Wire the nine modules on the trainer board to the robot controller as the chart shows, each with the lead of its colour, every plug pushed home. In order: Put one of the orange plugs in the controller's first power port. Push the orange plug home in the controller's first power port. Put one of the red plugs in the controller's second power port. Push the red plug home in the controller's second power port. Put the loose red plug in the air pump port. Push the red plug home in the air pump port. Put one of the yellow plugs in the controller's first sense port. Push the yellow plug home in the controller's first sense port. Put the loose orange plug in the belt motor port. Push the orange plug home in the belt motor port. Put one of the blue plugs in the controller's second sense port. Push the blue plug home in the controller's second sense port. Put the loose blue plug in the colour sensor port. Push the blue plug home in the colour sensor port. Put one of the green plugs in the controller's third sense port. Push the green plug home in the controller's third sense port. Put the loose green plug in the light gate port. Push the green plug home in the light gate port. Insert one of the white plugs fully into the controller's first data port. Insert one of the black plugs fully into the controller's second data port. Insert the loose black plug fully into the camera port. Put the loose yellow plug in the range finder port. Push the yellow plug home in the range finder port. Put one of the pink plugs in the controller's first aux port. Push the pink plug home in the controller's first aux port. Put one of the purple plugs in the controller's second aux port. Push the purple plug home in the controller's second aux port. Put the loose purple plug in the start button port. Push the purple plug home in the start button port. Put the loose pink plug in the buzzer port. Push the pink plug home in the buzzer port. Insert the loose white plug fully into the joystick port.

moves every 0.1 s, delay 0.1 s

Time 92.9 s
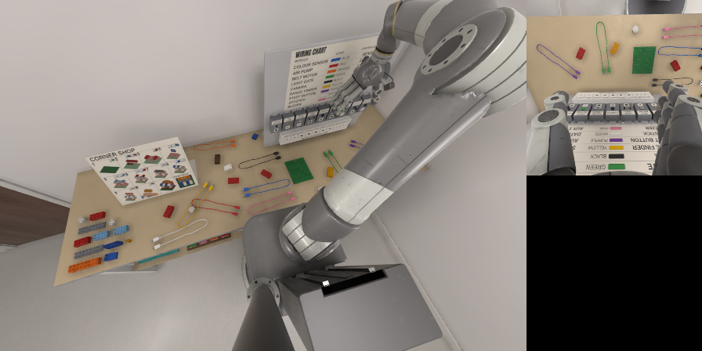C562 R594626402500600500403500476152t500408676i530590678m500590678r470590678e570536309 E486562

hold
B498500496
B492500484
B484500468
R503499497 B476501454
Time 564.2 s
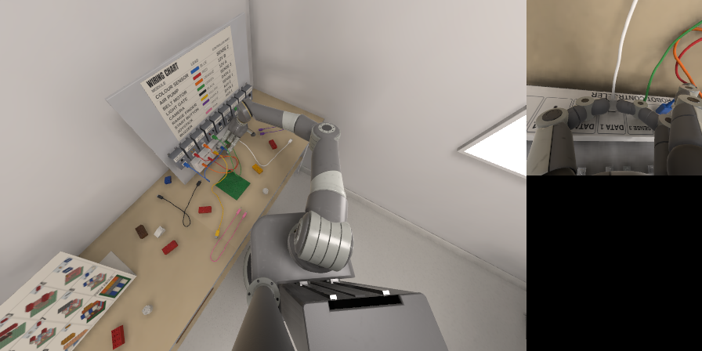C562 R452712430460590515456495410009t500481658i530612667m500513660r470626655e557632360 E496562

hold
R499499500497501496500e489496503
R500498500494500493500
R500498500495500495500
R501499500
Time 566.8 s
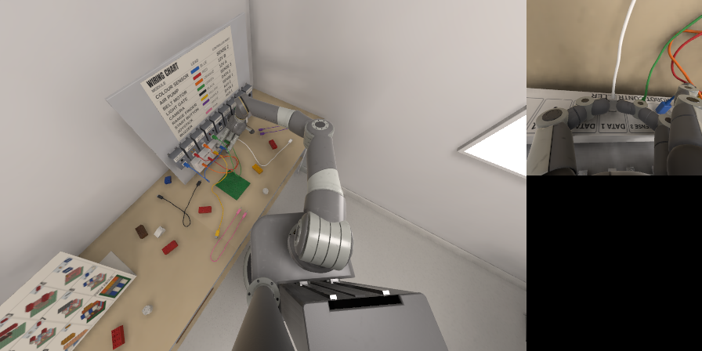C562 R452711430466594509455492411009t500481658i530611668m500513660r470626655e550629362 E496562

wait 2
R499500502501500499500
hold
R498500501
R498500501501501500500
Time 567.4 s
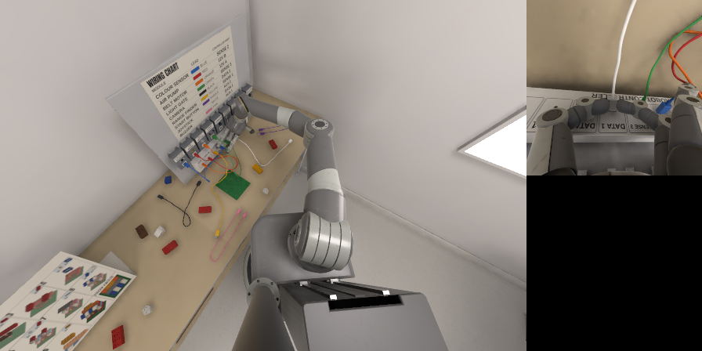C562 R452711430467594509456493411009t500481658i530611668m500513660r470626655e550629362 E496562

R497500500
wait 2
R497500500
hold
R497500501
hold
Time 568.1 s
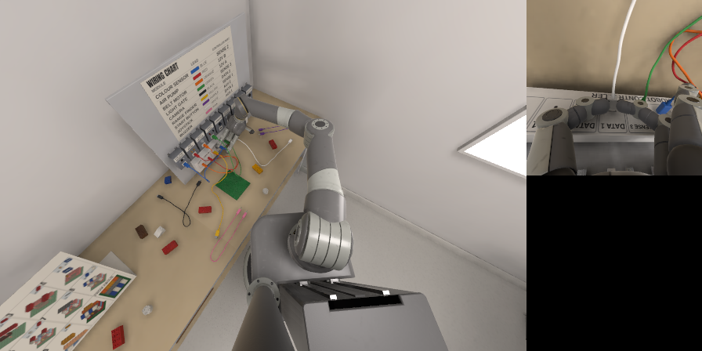C562 R452711430467594510455494411009t500481658i530611668m500513660r470626655e550629362 E496562

hold
hold
R499501501501500502500
R500501500502500504500
R500501500502501503500
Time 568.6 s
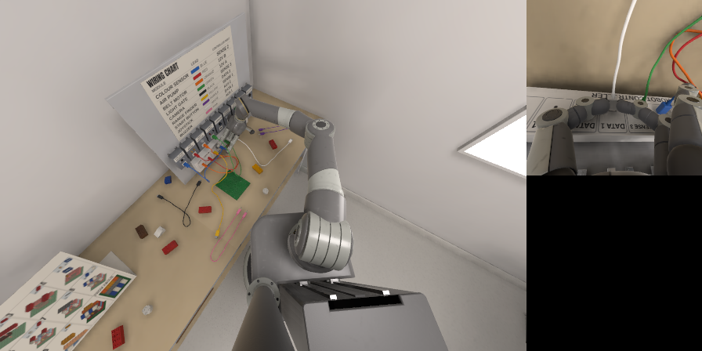C562 R452711430465593511456494411009t500481658i530611668m500513660r470626655e551629361 E496562

hold
hold
hold
hold
R498500500
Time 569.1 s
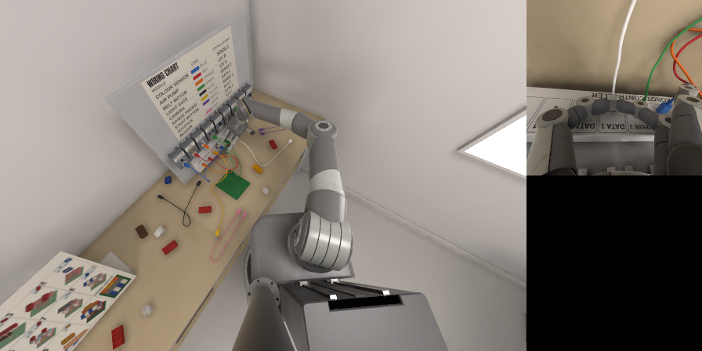C562 R452711430463592512455494411009t500481658i530611668m500513660r470626655e554630361 E496562

hold
R498500501
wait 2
R499500500
R500500500
R501500499
hold
R500499500
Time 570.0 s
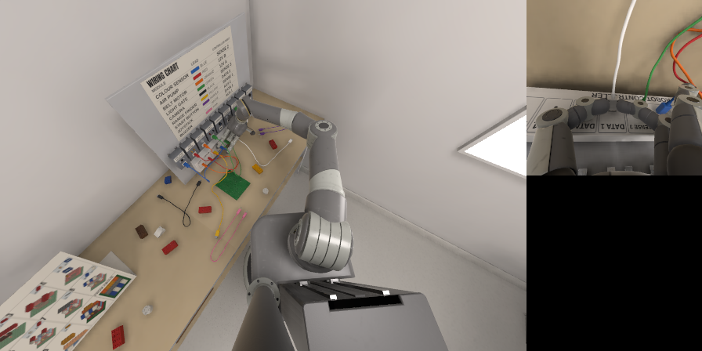C562 R453711430463592512455494411009t500481658i530611668m500513660r470626655e554630361 E496562

hold
R499500501
hold
R498500501
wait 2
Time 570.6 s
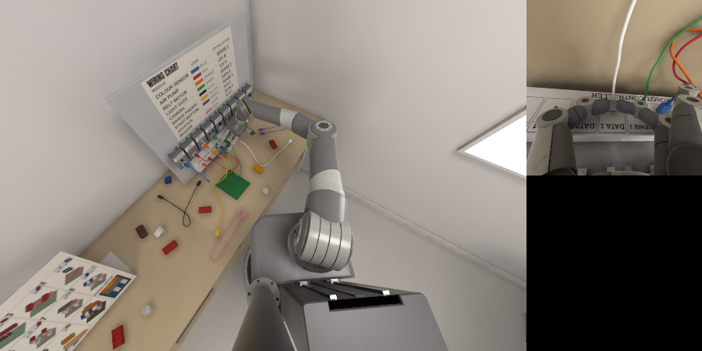C562 R452711430463592512455494411009t500481658i530611668m500513660r470626655e554630361 E496562

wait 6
R500500500
R501500500
R502500499
R502499499
hold
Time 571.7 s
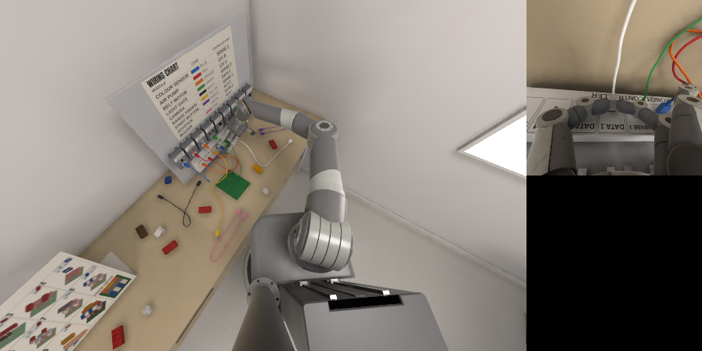C562 R453711429463592512455494411009t500481658i530611668m500513660r470626655e555630361 E496562

hold
hold
R499500500
R499500501e498504500
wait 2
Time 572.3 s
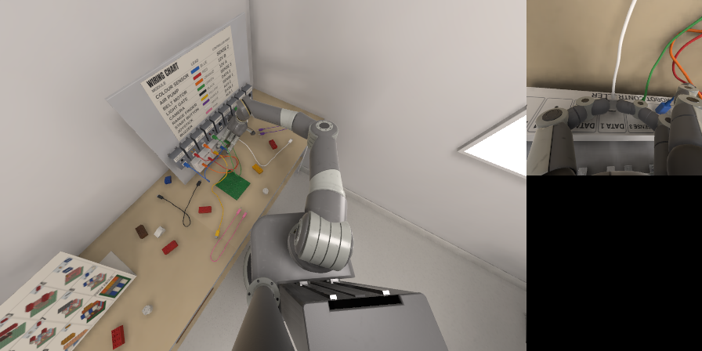C562 R453711430463592512455494411009t500481658i530611668m500513660r470626655e554630361 E496562

hold
R500499500
hold
R500499500
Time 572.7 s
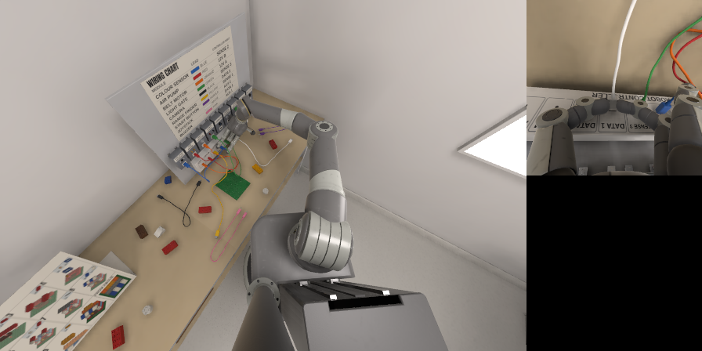C562 R453711430463592512455494411009t500481658i530611668m500513660r470626655e555631361 E496562

R499498500
hold
R500499500
hold
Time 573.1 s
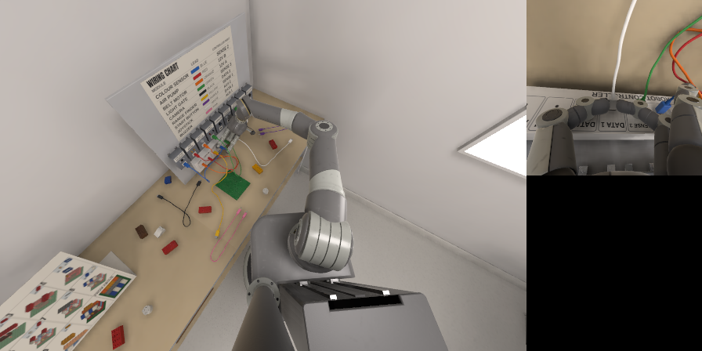C562 R453710430464592512455494411009t500481658i530611668m500513660r470626655e554630361 E496562

hold
R499499500
hold
R499499501
R498499501
hold
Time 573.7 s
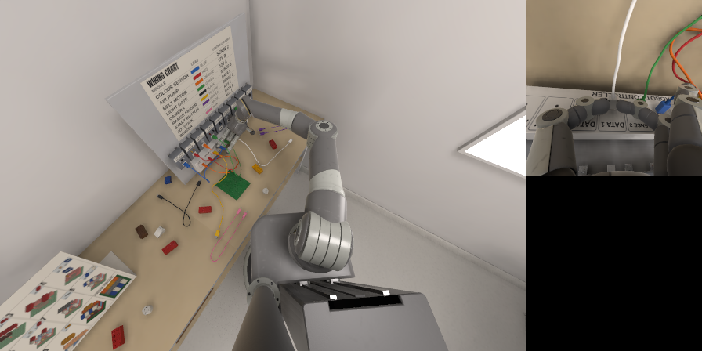C562 R453710430464592512455494411009t500481658i530611668m500513660r470626655e554630361 E496562

R498500501
hold
R498500501
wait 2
R498500500501501502500
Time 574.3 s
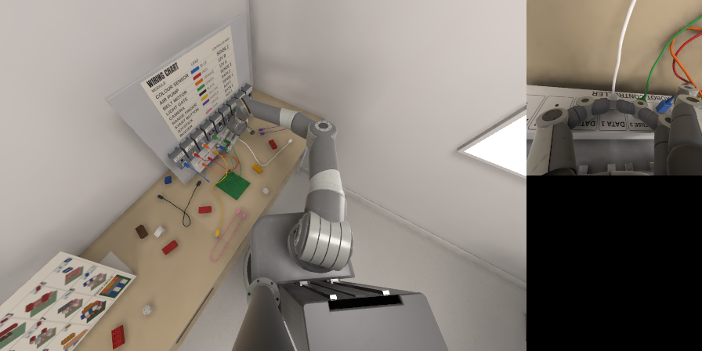C562 R452710430463592512455494411009t500481658i530611668m500513660r470626655e553630361 E496562

R498500500502503503500
R498501500503503503500
R498501499503503504500
R498500500503503505500
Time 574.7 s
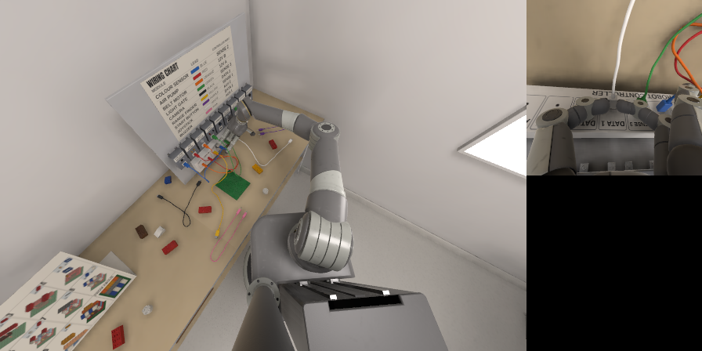C562 R452710430460590516453495412009t500481658i530612668m500513660r470626655e556631360 E496562

R498500500503503504500
R497500500503502503500
hold
R497500501
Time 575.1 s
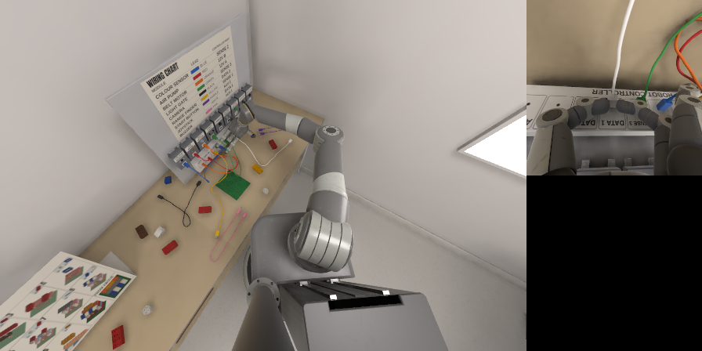C562 R452710430456588520452495413009t500481658i530613667m500513660r470626655e561634359 E496562

R496500501
hold
hold
hold
hold
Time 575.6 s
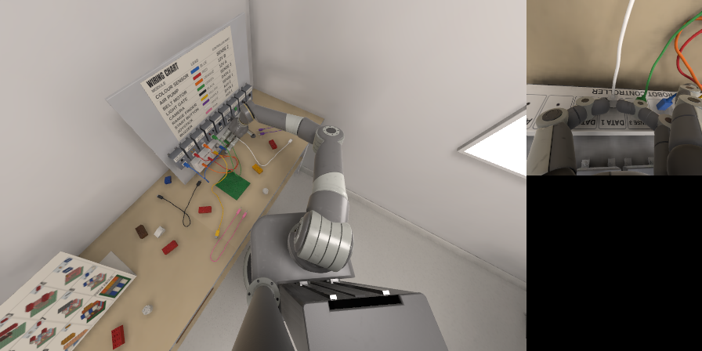C562 R452710430456588519452495413009t500481658i530613667m500513660r470626655e561634359 E496562

R496501501
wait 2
R496501501501502499500
R496501501502502498500
R496501501503501498500
R496501501503501499500
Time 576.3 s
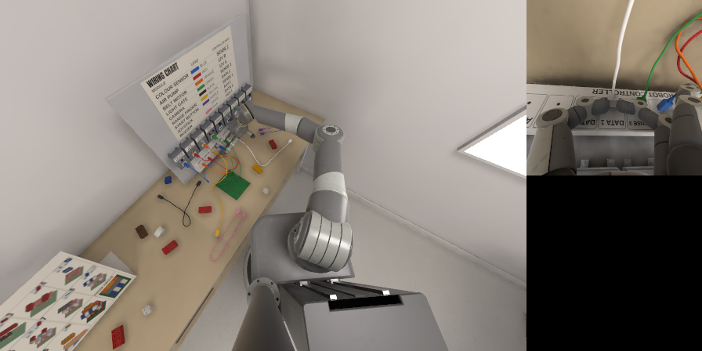C562 R452710430458588521451497413009t500481658i530613667m500513660r470626655e560633359 E496562

R496501501502501499500
R496501501502501499500
R496501501501501500500
R496501502499501502500
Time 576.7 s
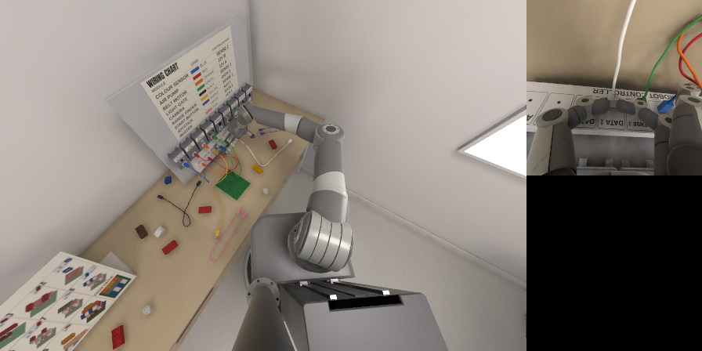C562 R452710430459588523451500413009t500481658i530613667m500513660r470626655e560632359 E496562

R497501502497501502500
R497501502497502502500e498507499
R497501501498502502500
R497501501498501502500
